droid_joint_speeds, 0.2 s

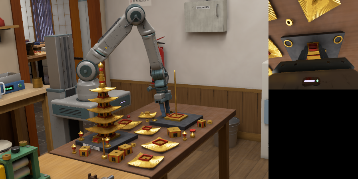R joints -26 39 15 129 -68 16 104, 384 242 42, 14 0 -99, 1 100 1, 37. Torso joints 529. Base. Camera 1373 -1442 631, -56 80 -22, 82 57 -6

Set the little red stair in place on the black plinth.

[-0.01, 0.00, 0.00, 0.01, -0.01, 0.00, 0.01, 0.49, 0.000, 0.000, 0.000, 0.00]
